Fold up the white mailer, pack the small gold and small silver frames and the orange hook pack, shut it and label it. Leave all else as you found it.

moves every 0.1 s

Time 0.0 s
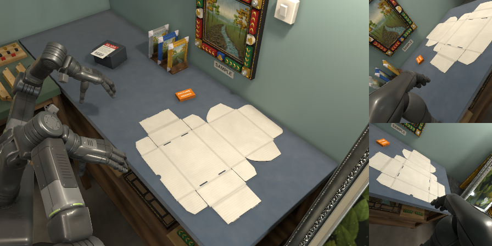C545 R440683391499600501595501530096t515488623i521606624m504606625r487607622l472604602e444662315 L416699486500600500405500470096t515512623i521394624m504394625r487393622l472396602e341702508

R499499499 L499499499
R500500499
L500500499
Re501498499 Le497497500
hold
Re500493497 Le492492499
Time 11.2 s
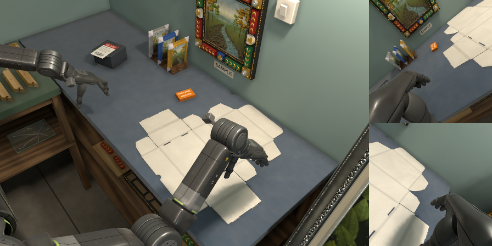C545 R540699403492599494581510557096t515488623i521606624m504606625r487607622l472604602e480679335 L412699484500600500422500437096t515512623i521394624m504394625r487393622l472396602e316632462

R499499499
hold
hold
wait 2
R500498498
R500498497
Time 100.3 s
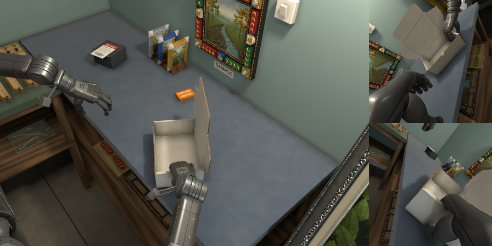C545 R491727409495598521480478595005t517539622i520559626m504559624r488558621l473558609e482689301 L421690456503598519400503501066t515493624i521413625m504413626r487413622l472411609e318643462

hold
R500499499
hold
hold
Rt501510497i500492498
hold
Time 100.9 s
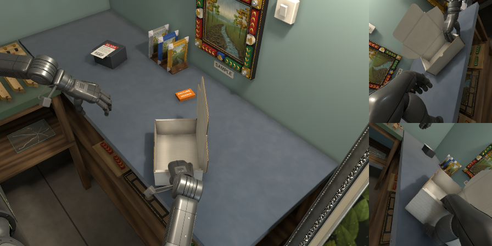C545 R490727410496597522484478596005t517539623i521559626m504559624r488558621l473558609e481690301 L421690456503598519400503501066t515493624i521413625m504413626r487413622l472411609e318643462

R499498497 L501499498
hold
L501499498
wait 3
Lt500501500i500499500
Lt500505501i501494501m500496500r500508499l500502500
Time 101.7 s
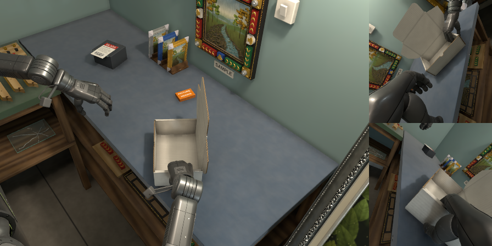C545 R490727409496597522484478596005t518539623i521559626m504559625r488558621l473558609e481690300 L421690456503598519400503501066t515493624i521413625m504413626r487413622l472411609e319643463

Lt500512501i502489501m501490501r501531487l503522501
Lt500516499i502488500m502484500r502542467l506544486
Lt500513497i502488498m502485499r502535454l507546461
Lt500507498r502516462l503525452
Lr501504481l500505466
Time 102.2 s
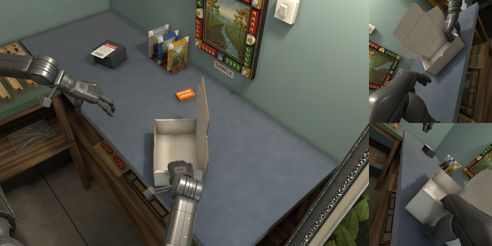C545 R490727409496597522484478596005t518539623i521559626m504559625r488558621l473558609e481690300 L421690456503598519400503501096t515510623i523397625m506396626r490459581l479462583e319643463

hold
Lr500500495
Ll501500499
Rt500507498i500495498m500499500r500500501 L498499502501501500500t500496501i500507501m500505500
Rt500502500i500499500m500499500r500500501 L492497510503502500500t500491501i500513501m500510500
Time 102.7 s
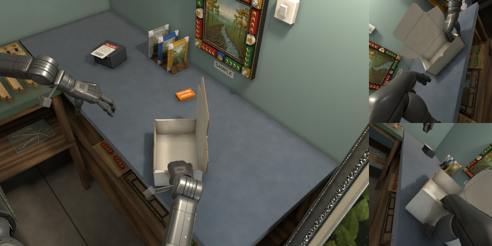C545 R490727409496597522484478596005t518539623i521559626m504559625r488558621l473558609e481690300 L421690456503598520400503501096t515511623i524396625m506395625r490460566l479461560e319643463

R500498499t500499500i500501500m500501500r500501500l500501500 L486496519504503499500t500489501i500514500m500513500
Rt500499500i500501500m500502500r500502499l500502500 L483495524505504499500t500487500i500512500m500513500
Rt500498500i500502500m500503500r500503499l500503500 L482496525505504499500t500488500i500505500m500512500
R500498499i500503500m500503500r500503500l500503500 L483496525506504500500t500489500i500506500m500505500
R500493499t499493500i500508499m500507500r500507500l500508500 L483496525505504500500i500505500m500505500
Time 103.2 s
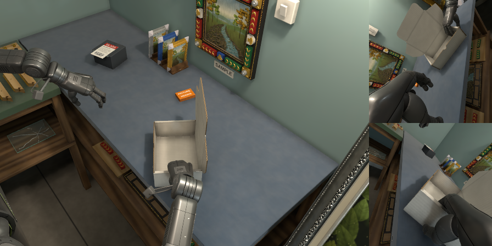C545 R490727409496597522484478596010t518536624i521562626m504561625r488560621l473560609e481690300 L415689466506596526400504506067t515494624i524413625m506413625r490460566l479461560e310639458

R498478498t498487500i500511499m500510500r500511501l499513500e508491497 L483495525505505500500t501494500i500504500
R496460495500501500500i500508499l500512500 L483495526505505500500t501500500i500501500m500501500
R493446487i500504500r500506500 L483495525506504500500t500497500i500503500m500502500
R494445475499504500500t499497500 L483496525506504500500t500501500i500501500
R502458456498508501500r500501500 L483496524505504499500i500499500
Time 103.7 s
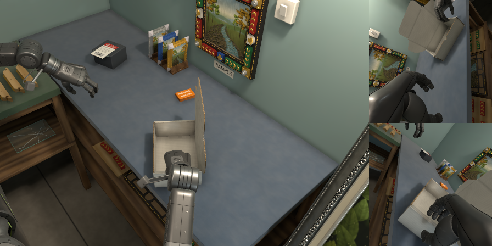C545 R488709405497597522486478597034t516523624i521572625m504572625r488572621l473574609e486683296 L406687481508593535401503515056t515488624i524419625m506417625r490460566l479461560e303636454

R510474441498512501500t499499501 L483495525505504500500i500499500
R515486432497514501500t500499501 L483495525505504500500
R516490431497515501500 L483495525506505500500
R517492431497515501500 L483496525506505499500
R517492431497515501500 L483496526506504499500
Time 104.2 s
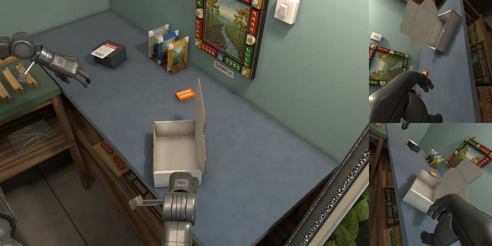C545 R494700375501598518509482598035t515522625i521572625m504572625r488572622l473575609e485673267 L398685493512590542403503523057t515489624i524417625m506417625r490460566l479461560e298634451

R517492432496515501500 L482496526505504500500
R517491432496515501500 L483496526505504500500
R517492434496514501500 L483496525505504500500
R516491435497514501500e475395462 L484497525505504500500
R517491434497514501500e470389477 L484497526505504500500
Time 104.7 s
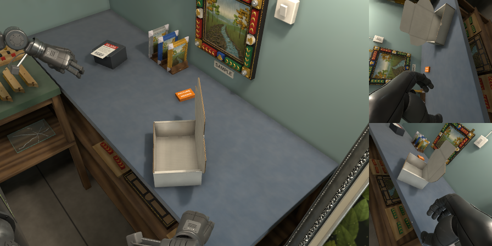C545 R501697343504599513532487594035t515522625i521572625m504572625r488572622l473575609e475637240 L390683506516586548404501529057t515489624i524417625m506417625r490460566l479461560e297633449

R517491438497514501500 L485497524505504500500
R512494459497509500500 L490497516
hold
hold
hold
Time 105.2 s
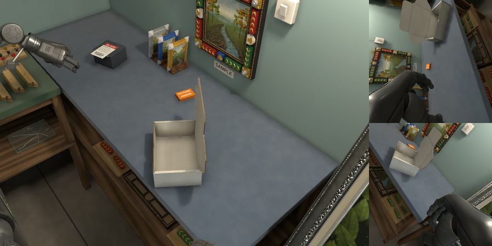C545 R505694326505599509544490589035t515522625i521572625m504572625r488572622l473575609e466612237 L385682512518584551405500532057t515489624i524417625m506417625r490460566l479461560e296633449

R501500500500500500500
hold
L501500500
L502500501
hold
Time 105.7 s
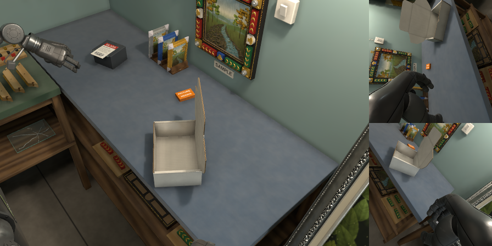C545 R505694326505599509544489589035t515522625i521572625m504572625r488572622l473575609e466612237 L386682512518584551405500532057t515489624i524417625m506417625r490460566l479461560e297633449

L502500501
hold
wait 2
Rt500498500i500502501m500501501
Rt500491501i501511502m500507501r500494497l500498499
Rt500479501i502521501m501518502r501478484l503483495
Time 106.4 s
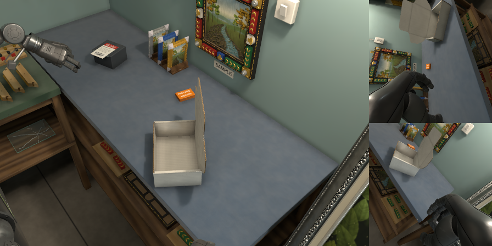C545 R505694326505599509544489589046t515517625i522580627m504576626r488568620l473573609e466612237 L386683512517584551405500532057t515489624i524417625m506417625r490460566l479461560e297633450

Rt500472499i502528498m502527500r502469464l506468478
Rt500475497i502520498m502527499r502477456l505468461
Ri501512497r501490466l504484459
Rl501496476
Rr500500495
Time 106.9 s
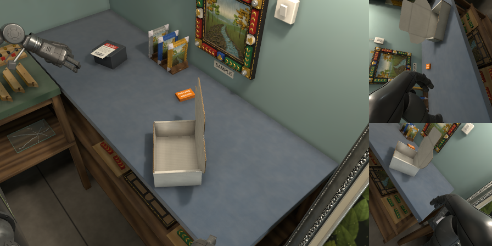C545 R505694326505599509544489589096t515488623i524605624m506606625r490539570l479538563e466612237 L386683512517584551405500532057t515489624i524417625m506417625r490460566l479461560e297633450

Ri500501500r500500498l500500498
Rr500500498l500500498
Rr500500498
Rr500500498l500500498
hold
hold
Rr500501499l500501499
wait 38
B500501498
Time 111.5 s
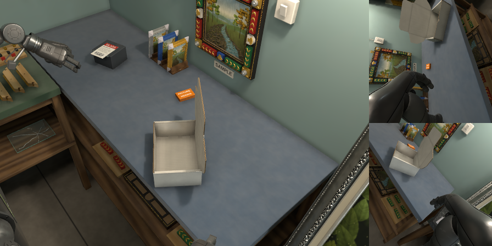C545 R505694326505599509544489589096t515488623i524606624m506606625r490540566l478539559e466612237 L386683512517584551405500532057t515489624i524417625m506417625r490460566l479461560e297633450

B500507494
B501516486
B502526477
B503535469
B504544462
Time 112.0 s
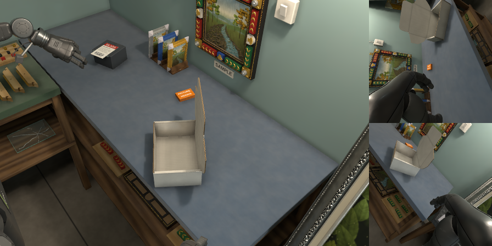C545 R497694326506599509550489586096t515488623i524606624m506606625r490540566l478539559e454612240 L392682521521584550408500539057t515489624i524417625m506417625r490460566l479461560e298633462

B505551456
L500501502500501500500 B506556450
B507560446
B507564443
B507566442
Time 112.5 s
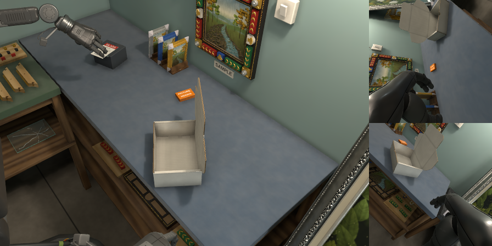C545 R477694331507599508566489575096t515488623i524606624m506606625r490540566l478539559e420612254 L411682543531584545418500557057t515489624i524417625m506417625r490460566l479461560e307634501

B507566443
L501500501 B507564444
B507562445
B506557449
B505552454
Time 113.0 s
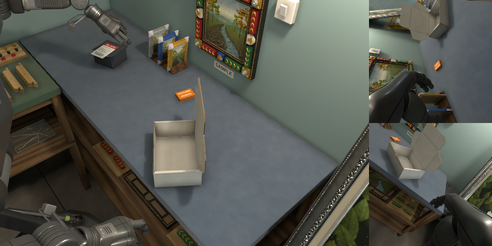C545 R459694341509599506578489562096t515488623i524606624m506606625r490540566l478539559e385612276 L431683560538584538429500570057t515489624i524417625m506417625r490460566l479461560e324634541

B504544461
B504536468
B503528475
B501519483
B500509492
